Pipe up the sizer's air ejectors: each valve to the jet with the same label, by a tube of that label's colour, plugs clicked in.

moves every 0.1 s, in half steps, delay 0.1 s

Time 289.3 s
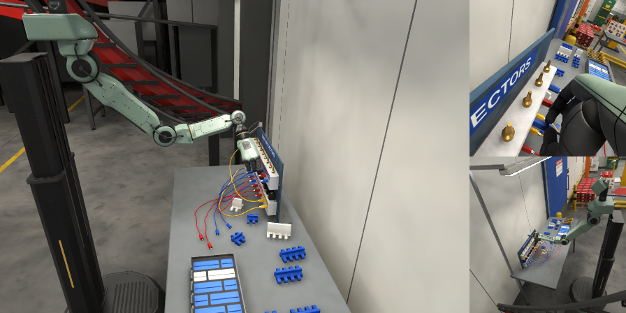C525 R525670574526596507512504401001t517542628i524570632m508554576r486552568e420627577

R453472451504526496500t503491500i499509498m500499507r500499506
R453496417510546492500t503494500i499505498m500500507r500499506
R447512395510558490500t503498500m500500507r500499506
R440518387510566488500t502501501m500500507r500499505
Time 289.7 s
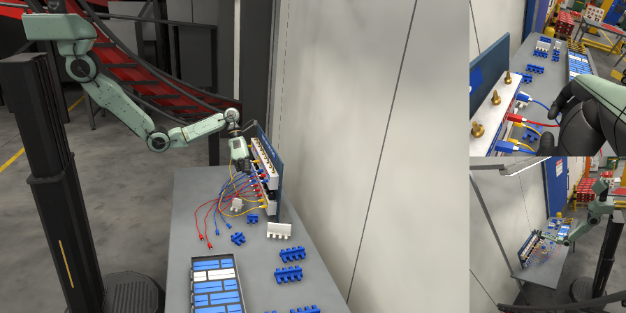C525 R516666561533594505489509401012t520534628i523578631m508553583r486550574e416631573

R434526391508570488500r501498505
R427536401506568492500m500500504
R423552417504562496500
R423568433502558500500
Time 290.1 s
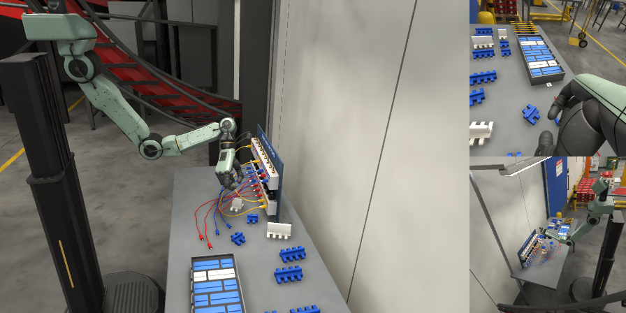C525 R501673538539592492444517419011t522535629i523578631m508552589r487548579e410636565

R423580449500552506500
R425586463500544510500
R424590475500536514500
R424590483500532514500
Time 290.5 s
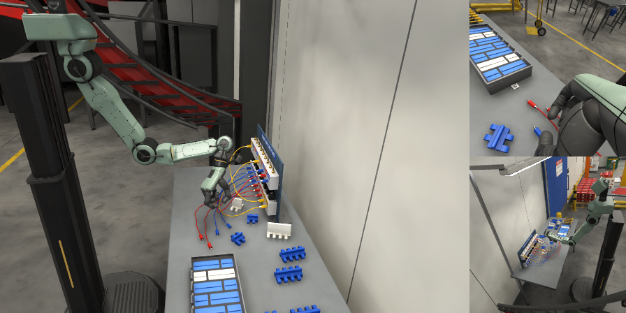C525 R481694527528594479416513448011t522535629i523578631m508552590r487548580e403640559

R424584489498530514500
R426574489498528514500
R440556493498520512500
R460536495498514508500
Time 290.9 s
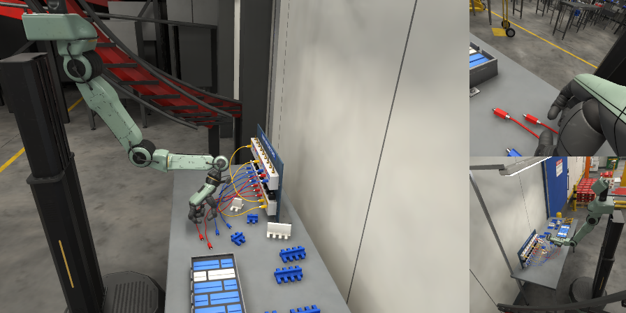C525 R465710525514595473406504465011t522535629i523578631m508552590r487548580e400642558

R480516498
R494504500
hold
hold
R504510482502498496500
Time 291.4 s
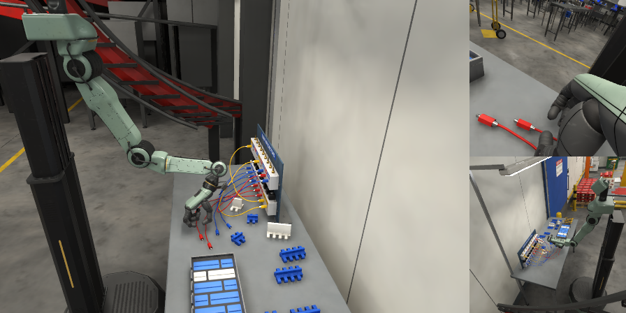C525 R462712525512595472405502468011t522535629i523578631m508552590r487548580e400642558

R506522464504496492500
R505528462504496492500
R504528468504496494500
R504526482
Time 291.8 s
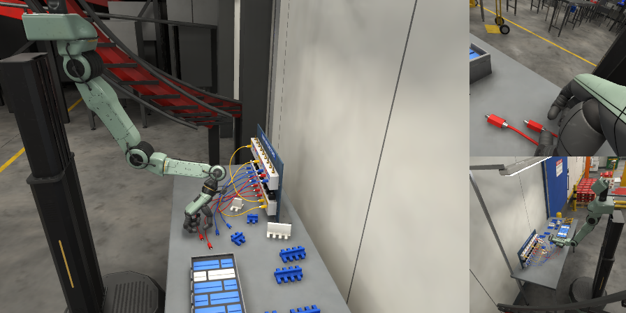C525 R464716519516595474406507467011t522535629i523578631m508552590r487548580e399642555

R502522494
R500512500
hold
R500500500
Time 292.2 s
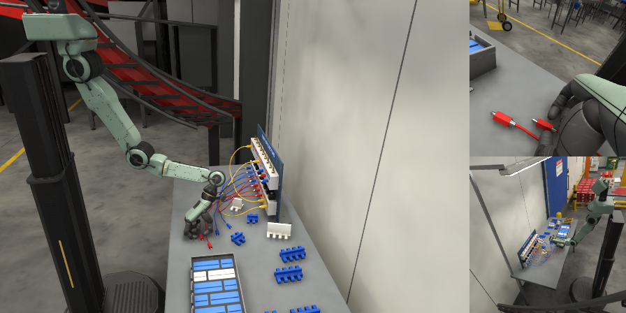C525 R464721516518595476406508466011t522535629i523578631m508552590r487548580e399642554

hold
hold
hold
Rt500501500i500498500
Rt500504500i500495500
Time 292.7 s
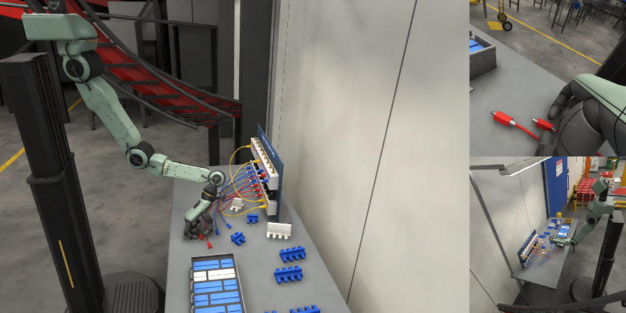C525 R464721516518595476406509466011t522535629i523578630m508552590r487548580e399642554

hold
Ri500495500
Rt500502500i500495500
Ri500495500
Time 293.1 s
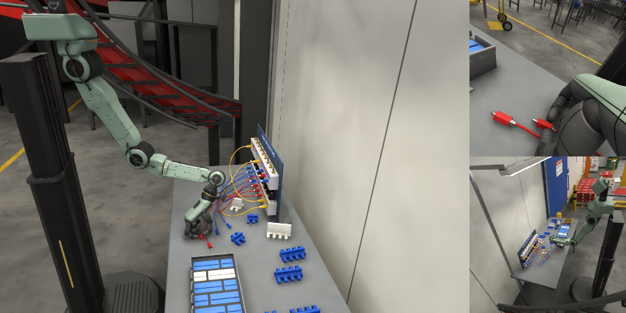C525 R464721516518595476407509466004t522539629i524573631m508552590r487548580e399642554

Rt500502500i501495500
Rt500503500i501495500
Rt500501499i500498499
Rt501505498i501496498m500500498r500501498
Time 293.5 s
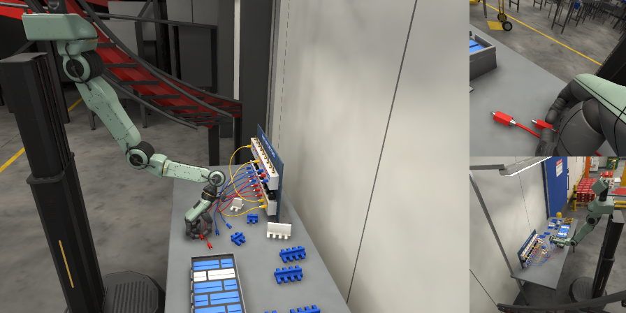C525 R464721516518595476406509466001t522540629i525568631m508552590r487548580e399642554

R500498500i501495497m500500496r500500497
R502478500r500500497
R504456504500498498500m500500497r500500497
R510446526500488492500t500505498m500500497
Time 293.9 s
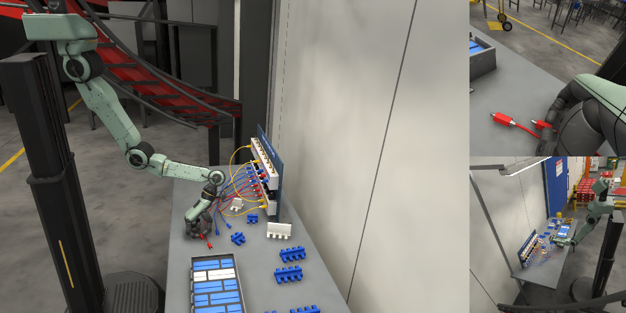C525 R464719516518595476407508466000t522541629i525567631m508552586r487548577e399642554

R513444548502476486500t501506497i501495497m500500497r499501498
R515444564502470482500
R511444572502466480500t501507497i501493497m500500498r500501498
R509442578502464478500
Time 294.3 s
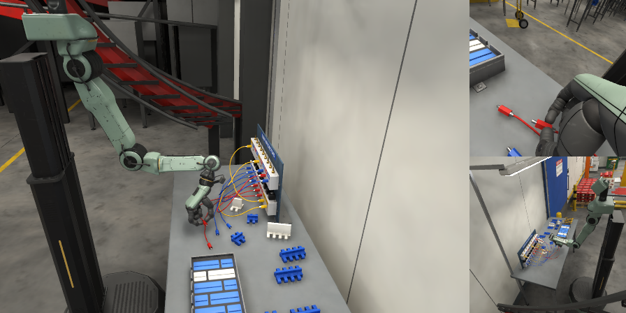C525 R468707526530593481414518452000t523541629i525567631m508553583r486549574e390646558

R503436582502462476500t500508496i501492496m500500498r500501497
R499428586504458476500
R501422592502454478500t501510496i502491495m500501497r500501498
R509420598502452482500
